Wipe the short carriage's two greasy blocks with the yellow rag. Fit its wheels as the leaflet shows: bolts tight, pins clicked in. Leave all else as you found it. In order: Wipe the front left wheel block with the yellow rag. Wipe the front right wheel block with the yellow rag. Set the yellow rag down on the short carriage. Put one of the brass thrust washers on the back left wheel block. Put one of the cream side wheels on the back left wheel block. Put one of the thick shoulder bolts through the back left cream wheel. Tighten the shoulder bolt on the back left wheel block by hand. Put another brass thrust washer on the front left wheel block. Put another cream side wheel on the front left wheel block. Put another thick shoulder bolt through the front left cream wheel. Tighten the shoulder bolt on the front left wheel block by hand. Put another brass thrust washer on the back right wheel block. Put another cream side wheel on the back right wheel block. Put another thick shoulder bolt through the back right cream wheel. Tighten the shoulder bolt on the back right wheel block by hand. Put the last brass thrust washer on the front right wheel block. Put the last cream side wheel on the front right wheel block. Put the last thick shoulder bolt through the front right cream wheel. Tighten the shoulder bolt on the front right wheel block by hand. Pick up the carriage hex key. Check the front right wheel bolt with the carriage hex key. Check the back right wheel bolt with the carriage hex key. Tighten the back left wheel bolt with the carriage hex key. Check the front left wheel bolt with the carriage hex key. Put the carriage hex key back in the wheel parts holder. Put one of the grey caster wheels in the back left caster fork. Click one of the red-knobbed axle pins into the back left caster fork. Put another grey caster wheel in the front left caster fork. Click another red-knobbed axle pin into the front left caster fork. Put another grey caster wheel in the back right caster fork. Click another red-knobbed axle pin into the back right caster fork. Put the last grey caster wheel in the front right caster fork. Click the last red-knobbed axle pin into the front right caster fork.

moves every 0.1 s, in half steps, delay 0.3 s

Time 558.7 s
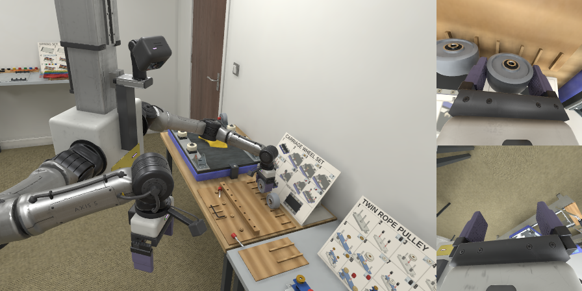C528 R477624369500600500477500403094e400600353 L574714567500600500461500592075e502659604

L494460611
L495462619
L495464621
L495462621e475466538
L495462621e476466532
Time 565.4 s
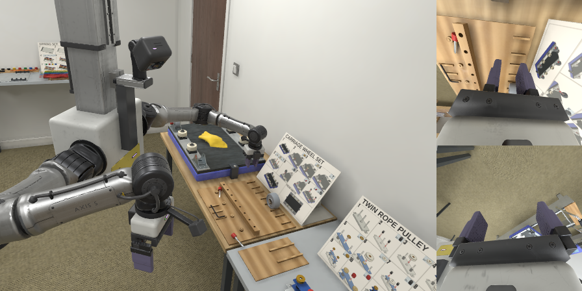C528 R477624369500600500477500403094e400600353 L557698583494600507597504523030e490647624

L476516394496586511500
L476516394496586511500
L476518394496586511500
L477518392496586511500
L477516392494586513500e537510429
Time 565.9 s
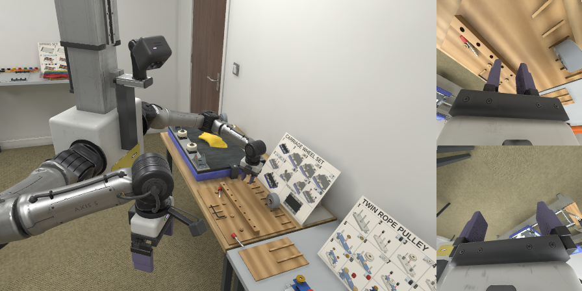C528 R477624369500600500477500403094e400599353 L551702557492599509587512452030e500652612

L477516392494586513500e536508423
L478516395494584513500e533510419
L476518394493584515500e530508412
L476518394493586515500e524508409
L476516394491586515500
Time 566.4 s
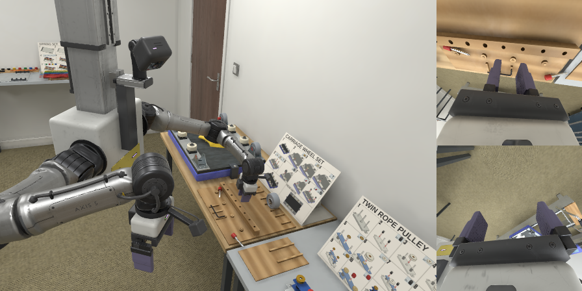C528 R477624369500600500477500403094e400599353 L544707525489599513515515402030e510656593

L478516398491580515500
L478514407494574513500
L484510428494558511500
L490506454495538507500
L496504479497518504500
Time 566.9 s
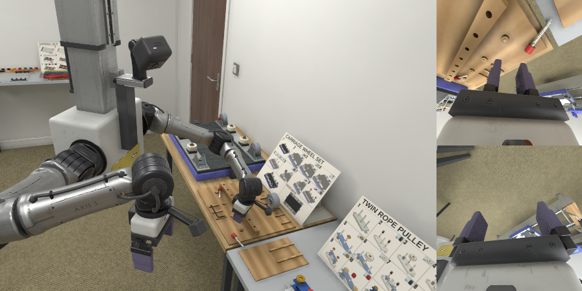C528 R477624369500600500477500403094e400599353 L538712497487598516440505420030e516658568

hold
hold
hold
L495514507
L490530512
L482548519
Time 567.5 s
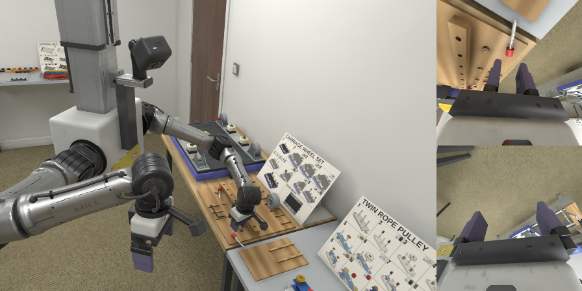C528 R477624369500600500477500403094e400599353 L536713488486598517423500436030e517659557

L482558523
L487554518
L492542509
L497528504
L500516500
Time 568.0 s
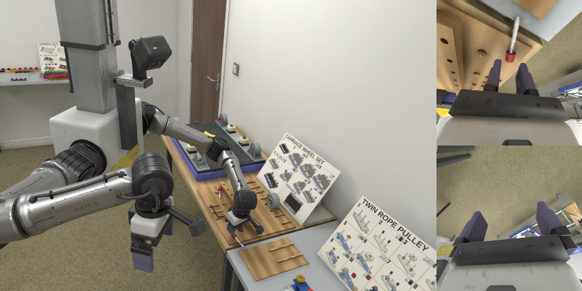C528 R477624369500600500477500403094e400599353 L533722492486598517423500436030e515664561

L500508500
hold
hold
hold
L500500500500500500470
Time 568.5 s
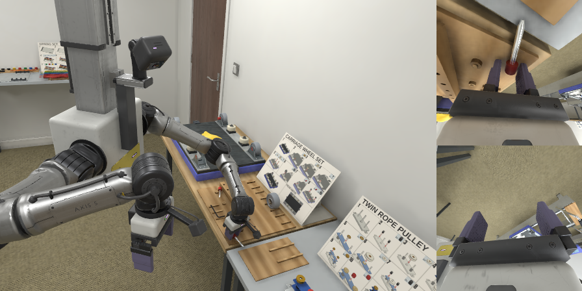C528 R477624369500600500477500403094e400599353 L532729493486598517423500436030e513667561

hold
hold
hold
hold
hold
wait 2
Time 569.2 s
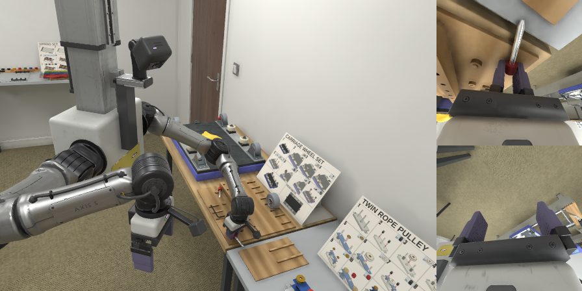C528 R477624369500600500477500403094e400599353 L532729493486598517423500436018e513667561

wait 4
L500498500
hold
L500490500
L500476500
L501462506500498500500
L502452521500494498500
L506450548501488496500
L509456577501480496500
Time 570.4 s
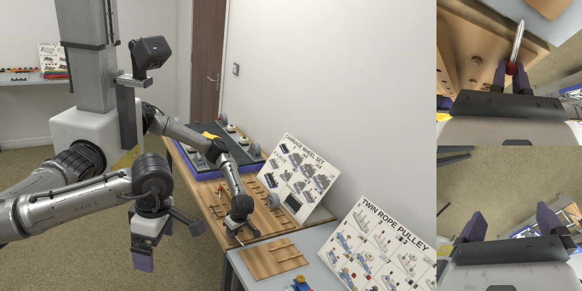C528 R477624369500600500477500403094e400599353 L532727493486598517423500436017e513666562

L510466601499474494500e490474600
L512474616499472494500e480474612
L513476622499470494500e472474613
L513476622501468494500
L513476622501468492500
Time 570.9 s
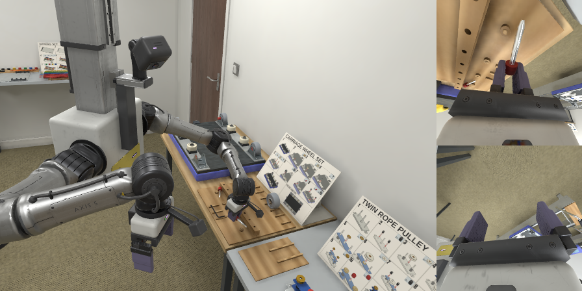C528 R477624369500600500477500403094e400599353 L534715508488598515433503426017e513660579

L513476622499468494500
L513476622499468494500
L513478622499468494500
L511478622499470494500
L511476622499470494500
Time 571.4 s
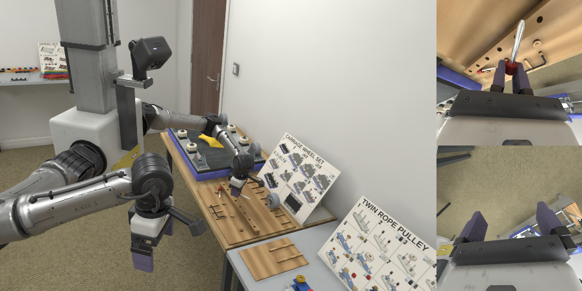C528 R477624369500600500477500403094e400600353 L537709542491599511457506410017e503653608

L513476622497468493500
L515476623497468493500
L513476622499468496500
L513476622499468496500
L513476620497468495500
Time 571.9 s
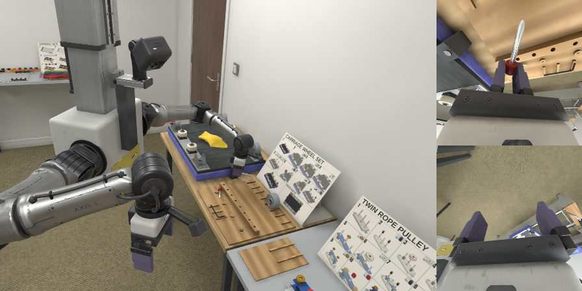C528 R477624369500600500477500403094e400600353 L540702575494600507486506401017e486644629

L513476620497468495500
L513476622499470496500
L511478620499470496500
L510490605497472495500
L507510585499478496500
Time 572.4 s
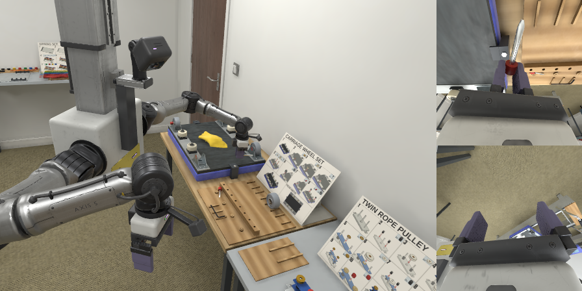C528 R477624369500600500477500403094e400600353 L544696608497600502516503401017e472636639

L507532554498486498500
L504552525500492500500
L501554506e513508494
L500542500
L500524500500500498500
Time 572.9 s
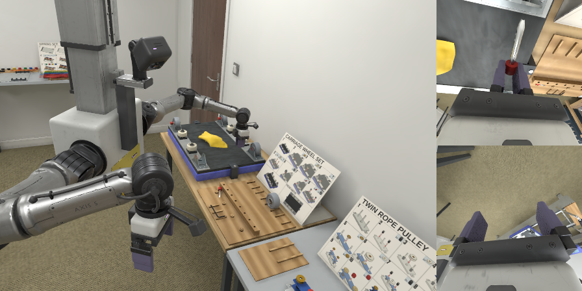C528 R477624369500600500477500403094e400600353 L546696633500600500538500407017e467634642

hold
L500502500
hold
hold
hold
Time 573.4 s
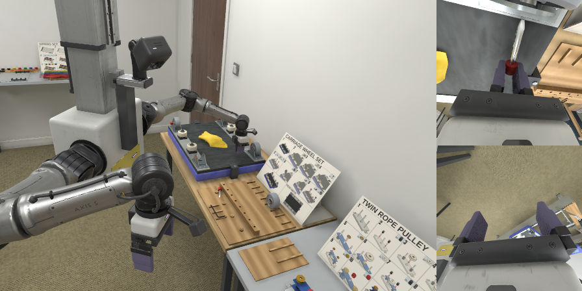C528 R477624369500600500477500403094e400600353 L546706634500600500539500408017e468635641

L508500503
L515500507
L517498507
L513498504
L508500503
hold
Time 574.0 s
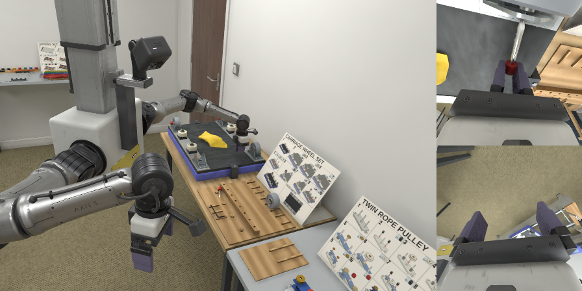C528 R477624369500600500477500403094e400600353 L548706635500600500539500408017e470636640

hold
hold
L504500503
L509500504
L511500506
L511500506
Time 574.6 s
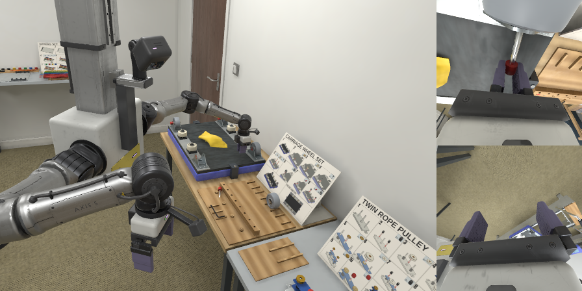C528 R477624369500600500477500403094e400600353 L550705635500600500539500408017e471637639

hold
hold
hold
L506498503
L511498506
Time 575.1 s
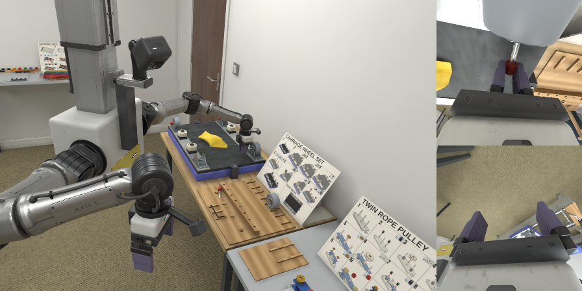C528 R477624369500600500477500403094e400600353 L552706636500600500539500408017e473638638

L517500507
L517500507
L513498506
hold
hold
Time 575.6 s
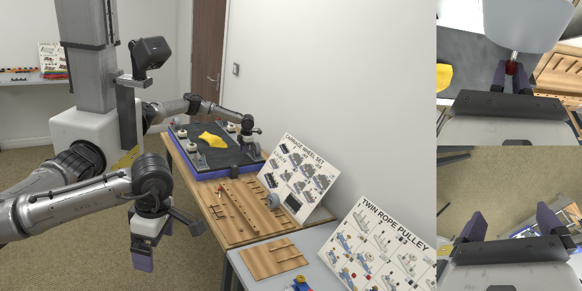C528 R477624369500600500477500403094e400599353 L554706637500600500539500408017e475639637

hold
L506498503500500500513
hold
hold
hold
L498502498
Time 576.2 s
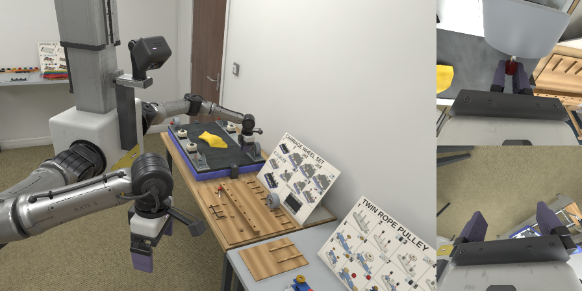C528 R477624369500600500477500403094e400600353 L555705638499600500539500408018e476639637

hold
hold
hold
L492500497
L481502493
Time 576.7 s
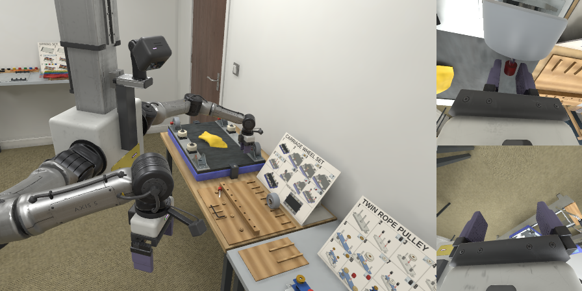C528 R477624369500600500477500403094e400600353 L555705638499600500539500408030e476639636

L475502491
L475502490
L481500491
L491500496
hold
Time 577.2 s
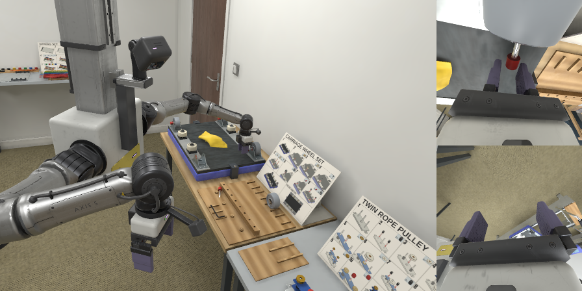C528 R477624369500600500477500403094e400600353 L551706636500600500539500408030e473638638

hold
L500500500500500498470
hold
hold
hold
hold
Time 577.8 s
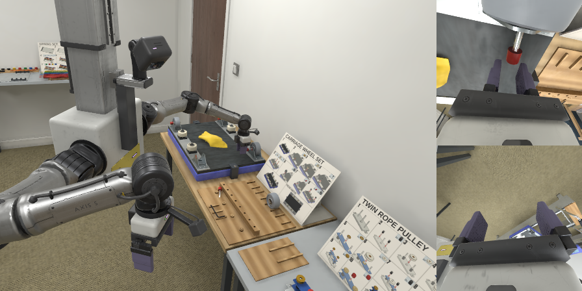C528 R477624369500600500477500403094e400600353 L549706635500600500539500408030e471637640

hold
hold
hold
hold
hold
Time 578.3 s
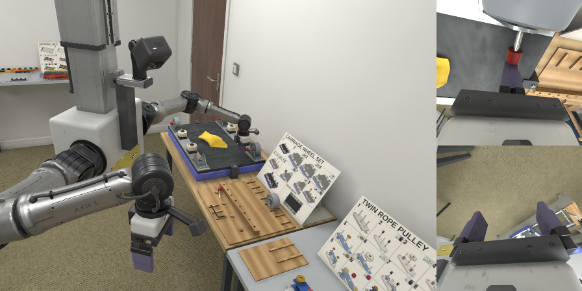C528 R477624369500600500477500403094e400600353 L549706635500600500539500408000e471637640

hold
L502500500
L506500503
L509500504
L515500507
L519500507
L521500508500500500500
L525500510
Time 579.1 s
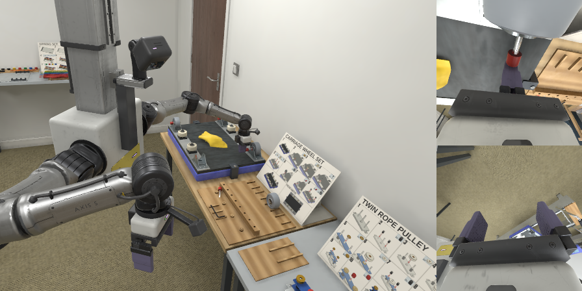C528 R477624369500600500477500403094e400600353 L551706636500600500539500408000e472637639

L526498511
hold
hold
hold
hold
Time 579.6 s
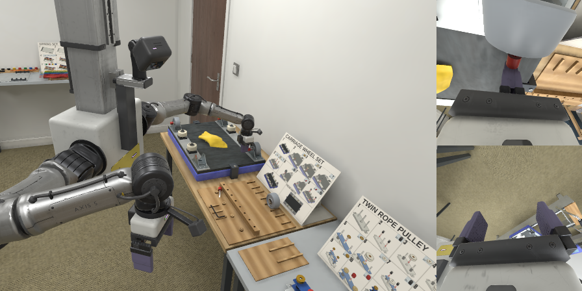C528 R477624369500600500477500403094e400600353 L554706637499600500539500408000e475639637

L511498504
L515498505
L521498508
L525498509
L523498508
L519498507
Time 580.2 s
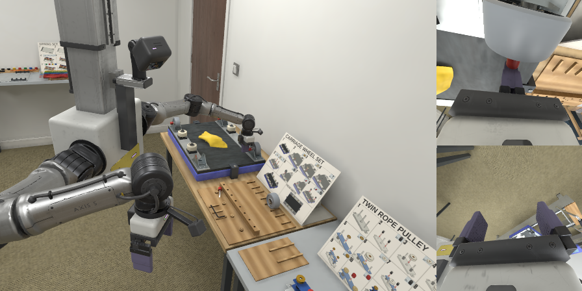C528 R477624369500600500477500403094e400600353 L555706638499600500539500408000e476640636

hold
hold
hold
L509494504500500498530
L500488498
L491462494
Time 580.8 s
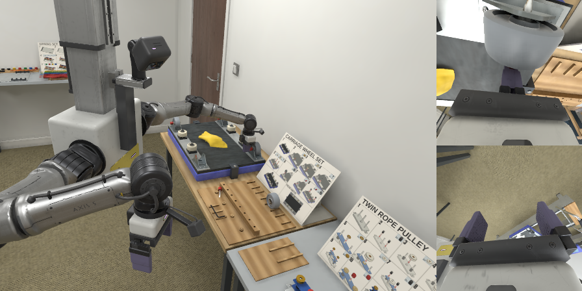C528 R477624369500600500477500403094e400600353 L557706639499600500539500408000e479640635

L483440493
L481442494
L487452496
L494472497
hold
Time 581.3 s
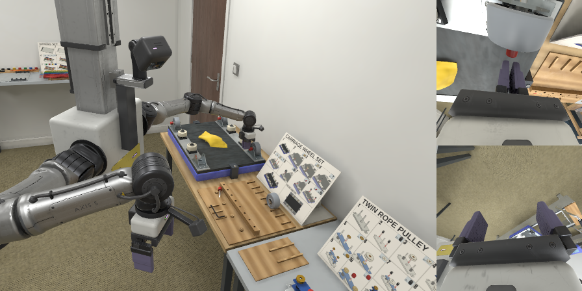C528 R477624369500600500477500403094e400599353 L555699637500600500539500408010e475637637

hold
hold
L506500481500488498500
L512502457501474496500
L519504426499456496500
